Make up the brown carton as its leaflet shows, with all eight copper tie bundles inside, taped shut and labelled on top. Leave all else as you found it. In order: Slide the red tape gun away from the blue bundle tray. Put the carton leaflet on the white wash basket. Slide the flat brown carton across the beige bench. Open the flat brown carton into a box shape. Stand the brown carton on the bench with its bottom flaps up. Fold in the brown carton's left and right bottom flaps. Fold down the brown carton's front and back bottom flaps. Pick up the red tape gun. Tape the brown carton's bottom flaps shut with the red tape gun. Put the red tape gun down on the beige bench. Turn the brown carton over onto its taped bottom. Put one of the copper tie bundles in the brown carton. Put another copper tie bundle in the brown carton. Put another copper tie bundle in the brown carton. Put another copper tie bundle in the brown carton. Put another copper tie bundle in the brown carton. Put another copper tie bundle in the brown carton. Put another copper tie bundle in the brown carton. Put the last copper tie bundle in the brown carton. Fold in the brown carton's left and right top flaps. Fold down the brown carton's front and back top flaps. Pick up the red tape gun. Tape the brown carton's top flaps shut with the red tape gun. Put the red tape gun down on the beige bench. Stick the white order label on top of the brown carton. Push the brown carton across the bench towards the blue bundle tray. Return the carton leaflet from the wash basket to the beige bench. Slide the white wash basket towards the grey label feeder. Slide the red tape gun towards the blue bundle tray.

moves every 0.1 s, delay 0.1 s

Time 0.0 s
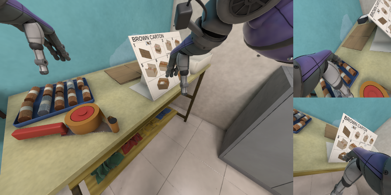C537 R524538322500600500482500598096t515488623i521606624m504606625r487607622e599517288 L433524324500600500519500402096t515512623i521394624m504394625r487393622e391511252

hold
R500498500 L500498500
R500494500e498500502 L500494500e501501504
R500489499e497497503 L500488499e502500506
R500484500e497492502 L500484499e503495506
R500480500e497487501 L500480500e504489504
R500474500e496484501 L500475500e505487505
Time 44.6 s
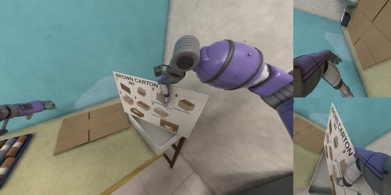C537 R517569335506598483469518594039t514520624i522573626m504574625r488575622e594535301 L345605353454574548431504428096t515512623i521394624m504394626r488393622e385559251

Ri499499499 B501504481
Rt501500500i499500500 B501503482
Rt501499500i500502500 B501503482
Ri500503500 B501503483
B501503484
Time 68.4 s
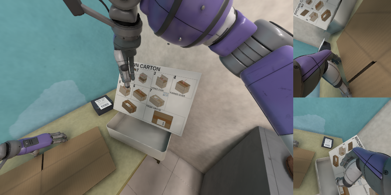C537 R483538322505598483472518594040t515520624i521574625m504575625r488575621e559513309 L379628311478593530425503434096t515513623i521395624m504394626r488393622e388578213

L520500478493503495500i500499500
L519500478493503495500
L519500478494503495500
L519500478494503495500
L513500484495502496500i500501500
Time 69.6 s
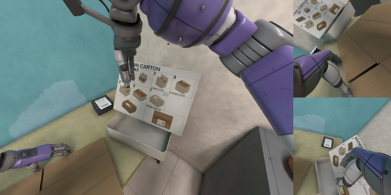C537 R483538322505598483472518594040t515520624i521574625m504575625r488575621e559513309 L392628297490598517421502439096t516513623i521395624m504394626r488393622e386573204

hold
L498483503
L497467505
L497457505
L498461502
L499475501
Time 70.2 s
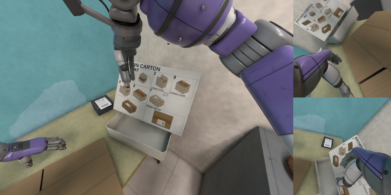C537 R483538322505598483472518594040t515520624i521574625m504575625r488575621e559513309 L391615298489598517421502439096t516513623i521395624m504394626r488393622e384568205

L500491500
hold
L500500500
hold
Lt515509496i501491496m500487497r498487495
Lt516499500i502486494m501484495r497485494
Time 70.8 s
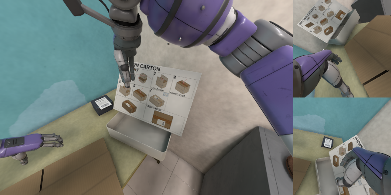C537 R483538322505598483472518594040t515520624i521574625m504575625r488575621e559513309 L391610298490598517421502439096t516513623i521394624m504393626r488392622e382566205

Lt515495501i503489495m501484495r497485493
Lt512482503i503490494m501484493r498486491
Lt511464503i502492495m500485492r498486491
Lt510463501i501490494m500485491r498487490
Lt507462496i501490493m500489493r499487489
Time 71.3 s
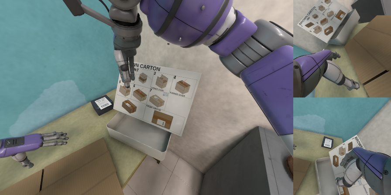C537 R483538322505598483472518594040t515520624i521574625m504575625r488575621e559513309 L391610298490598517421502439096t540490625i525376614m505366615r483366608e382566205

Lt504461489i501493494m500493495r499491490
Lt499464488i501495495m500495497
Lt498476490i501495495m500496497r500497496
Lt497486493m500496498r500495494
Lt497493493i500495495m500496498
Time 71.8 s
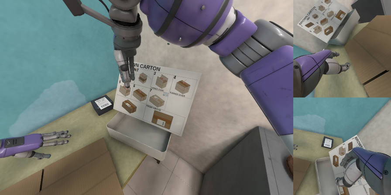C537 R483538322505598483472518594040t515520624i521574625m504575625r488575621e559513309 L391610298490598517421502439059t543435613i526368609m505354608r483356599e382566205

Lt511490485i500495495m500497498
Rt511508501i500511501m500511501r500511500 Lt512489484i500495495m500496496r500500499
Rt515517500i500513501m501516502r500515501 Lt510490484i501495495m500496496
Rt514529492i500510501m501516502r500516500 Lt506491484i501495495r500502502
Rt511535483i500506500m500516500r500513500 Lt505492486i501495495
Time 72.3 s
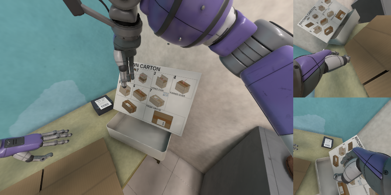C537 R483538322505598483472518594040t527531625i521585626m504588627r488587622e559513309 L391610298490598517421502439050t555421592i526365607m505348602r483353595e382566205

Rt507533480i500505500m500516499r500511500 Lt503493487i500495495
Rt503528475i500505500m500512498r500508500 Lt500495490i500495495r500501501
Rt500522478r500507500 Li500495495
Rt499515483i500503500r500506500 Lt498498495i501495494
Rt502507491i500503500r500505500 Lt496498496i501496494
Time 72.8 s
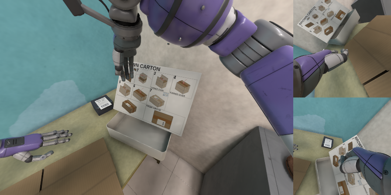C537 R483538322505598483472518594005t537579592i521592626m504606625r488603622e559513309 L391610298490598517421502439044t558412575i526359600m505347602r483355597e382566205

Rt509504492i500503500 Lt496499497i501496494
Rt511502494i500503500 Lt498499498i500495494
Rt510503493i500504500 Lt500499496
Rt508503492i500504499 Lt501498497i500497496
Ri500506499 Lt500499498i501500500 B499501501
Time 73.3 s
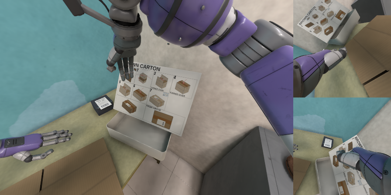C537 R483538322505598483472518594002t547585581i521598626m504606625r488607622e559513309 L391610298490598517421502439044t555410570i527355595m505347602r483355597e382566205

Ri500506498 Li500501501 B492506505
Rt500501498i500503499 Li500502502 B481513513
Rt500501498i500502499 B469521521
Ri500501500 Li500501501 B459527527
Ri500499500 Li500501501 B454531530
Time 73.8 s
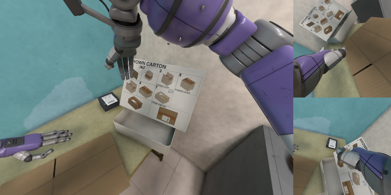C537 R483538322505598482472518594002t552588573i521604624m504606625r488607622e560513310 L390610298489598517421502439043t554409568i527356596m505347602r483355597e383565208

Rt499500498i500500501 B452532531
Rt500500499i500501500 B455530529
Rt502500500i500499500 B460526526
Ri500500501 B471519520
Ri500501500 B483512512
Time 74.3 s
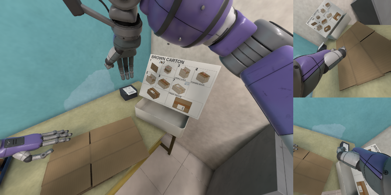C537 R483538322505598483472518594002t553588572i521603625m504606625r488607622e561513311 L391610299490598518421503439042t554409568i527357597m505347602r483355597e384566209

Ri500499500
Ri500501500
hold
Ri500501500
Ri500501500
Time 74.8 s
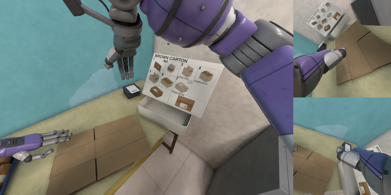C537 R483538322505598483472518594003t554588572i521606624m504606625r488607622e558513308 L390610298489598517421502439042t554409568i527357597m505347602r483355597e382566204

Rt500501499i500501500
hold
hold
hold
Ri500499500
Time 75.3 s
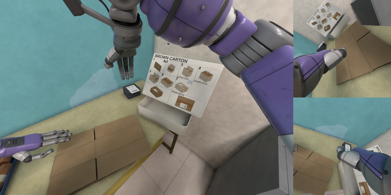C537 R483538322505598483472518594002t554589572i521606624m504606625r488607622e559513308 L391610298489598517421502439042t554409568i527357597m505347602r483355597e382566205

R500501500500501500500 L499500499
R501516499496509505500e510502499 L493498494498501502500
R503536496491519511500t499500500i500499501e519513500 L485496486495503503500
R505549496489526514500i500498501 L480494481493504504500
R506553498488528514500i500499500 L478494480493505505500t501500500
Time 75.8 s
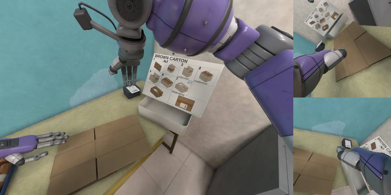C537 R484547321492597475486523596002t553589571i521605624m504606625r488607622e562515308 L387609294487598514419498441042t554409568i527357597m505347602r483355597e382564204

R506553502488529513500t499499500i500501500 L478495480492505506500t502499500
R507552505487529512500 L478495481492505506500
R508552509488530511500t501500500i500501500 L478495481491504506500t499500500
R508551513488530510500t501500501 L480497482490504506500
R508551516488530509500e514538493 L481498483489504507500
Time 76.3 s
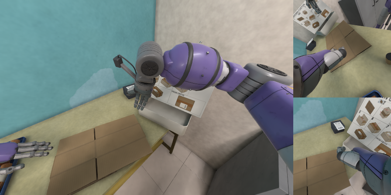C537 R486574323457585469527545585002t553589572i521606624m504606625r488607622e573534308 L375607284478598501416482449042t555409568i527357597m505347602r483355597e379557203

R509551519488530509500 L482499485489504508500
R510552521488531508500 L484501487488505509500t501500500
R510549522489530506500 L487502489488505509500t502500500e494476511
R507536516492521504500 L490501493492503506500
R503515507497509502500 L495501497t499500500
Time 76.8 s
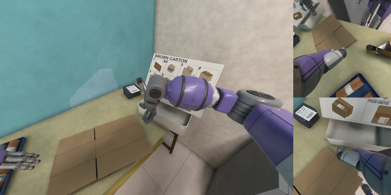C537 R489597333434572480554564554002t553588572i521605624m504606625r488607622e578551304 L367607277465593486416462461042t556409568i527357597m505347602r483355597e376546206

L499500499499500500500
hold
hold
R498512502 L500512500500499500500t501500500
R496524503500499500500 L499524499t502500500
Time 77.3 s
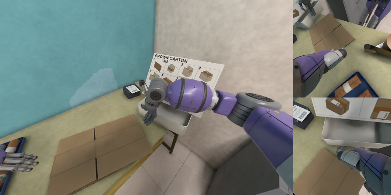C537 R489600334431571484557567548002t553588572i521605624m504606625r488607622e578553304 L366607276463592483417460462042t555409568i527357597m505347602r483355597e376544207

R495531503 L498531498500499500500
R495528504500499500500 L498528498t499500500
R498518502500499500500 L500518499500499500500
L500507500
R500500500t500500499
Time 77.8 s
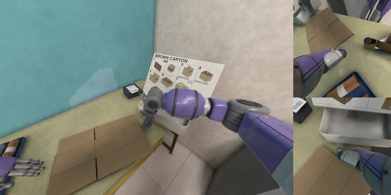C537 R488613336432571482556567549002t553588572i521605624m504606625r488607622e576559303 L365619275464592482417460461042t555409568i527357597m505347602r483355597e377551208

Lt501500500
Rt499500499 Lt502500500
R500502500 L500502500
R500504500 L500504500t499500500
R500506500 L500506500
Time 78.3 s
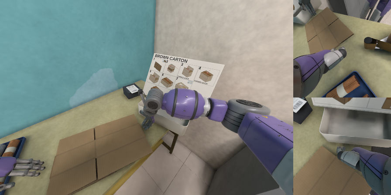C537 R488613336432571482556567549002t553589571i521605624m504606625r488607622e576559303 L365619275464591482417460461042t556409568i527357597m505347602r483355597e377551208

R500506500t501500501 L500506500
R500506500 L500506500
R500506500 L500505500t501500500
R500506500 L500505500t502500500
R500506500 L500506500
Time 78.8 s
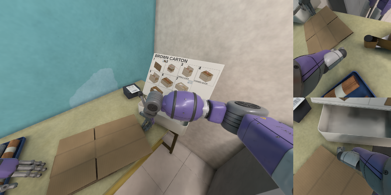C537 R488616336432571482556567549002t553589572i521605624m504606625r488607622e575560303 L365622275464592482417460461042t555409568i527357597m505347602r483355597e378553208

R500505500 L500506500t499500500
R500500500r499501499 L500499500m499500501
R499499500r499503499 Lm498502504
Rr498505498
Rr499503499 Lt501500500
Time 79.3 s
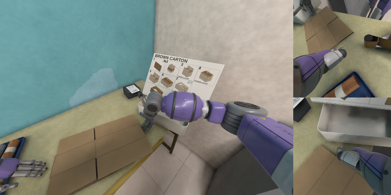C537 R488617336432571482557566549002t553589572i521605624m504606625r487607621e575561302 L365623275464592483417460461042t555409568i527357597m504347602r483355597e378554208

Lt502500501m499495494
Rr500501501 Lt502500500
R500501500r501500501 L500501500t499500500
R498502499r502499501 L502500501500500502500m501496493
R495504498r502498501 L504500502m501498497
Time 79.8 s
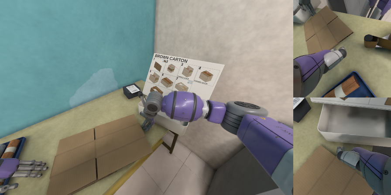C537 R488616336432571483557566549002t553589572i521605624m504606625r487607622e575561303 L365623275464592483417460461043t556409568i527357597m503344599r483355597e378554208

R493504497t500500499r501498500 L506500503m501497496
R492502496 L508500504t501500500m501496493
R491501495r497502498 L509500505t502500500m501496493
R491499495r495504498 L509500504500499500500m500500499
R491497496t499500500m500499501r494506498 L510500504t499500500m500497496
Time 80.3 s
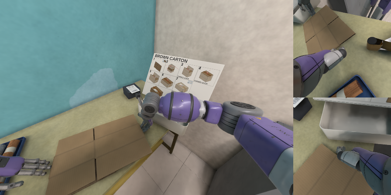C537 R485617335432571483557566549004t553588571i521608624m504608625r488606621e573561303 L368622277462591482418458461043t556409568i527357597m505344599r483355597e378554208

R491495496i500496502m499496502r496505499 L510501504m498495494
R490494496t499500500i500491503m499491503r500502500 L511503504m496495494
R490493495t499500500i500487505m500485503r503498501 L510504503499499500500m495495494
R490491495t500500499i500489504r504496501 L508505501t501500500m493495493
R491488496t502501500i500491503m501484503r505492503 L505506499t502500500m492495493
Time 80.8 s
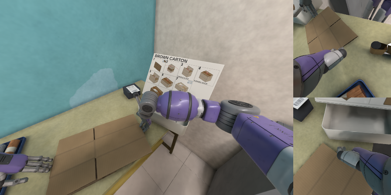C537 R483615334433573484558565549007t552589571i522606624m503615624r485611620e571561304 L371621279464592483418460459038t555409568i527357597m506353609r483355597e378555209

R490483497498500503500i499490503r506488503 L501506498498498502500m491494492
R489479497496502503500i498492502m501485503r506487504 L498505497t499501500m495488487
R486475497495503502500i497495502r504487503 L497504496499497502500m498488487
R483471497493505503500i497501500m501487502r501489502 L497504495499496501500m502488487
R479469495492506503500i496507497m501487501r499492501 L498504495499496501500m506488487
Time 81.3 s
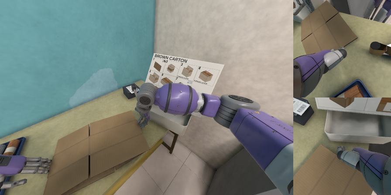C537 R481605334433572485561566544000t554590571i522600626m504608626r490605623e569557306 L370622277464592482420460456039t555409568i527357597m500354608r483355597e377554208

R479472494493505503500i496511496m501486502r497494501 L499503495499497501500t501499500m509488487
R484484494495503503500t500499500i496515494r496495501 Lt502499500m511490488
R490496496t499499501i496513495m501485502r497495501 Lm513491489
Ri497513495 Lt499500500m512492490
Ri499512495m501483502r501491502 Lm510493492
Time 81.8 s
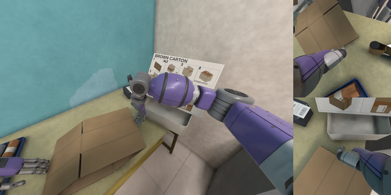C537 R476595333431571485563569536003t554589572i519603625m504610625r485609621e564552308 L369622276464591480422459452039t557409568i527357597m507351605r483355597e377551207

Ri501512495r503489503 Lm506494493
R491496495497501502500t501500499i504513494r504487504 L504502497498501500500m502494494
R482486493495504503500i505513495r504488504 L503502496498499500500t501500500m499493493
R473477491493507503500i504513495r503487504 L502502495499498500500t502500500m496493493
R468476490492508504500r501485503 L502502495500498499500m495491490
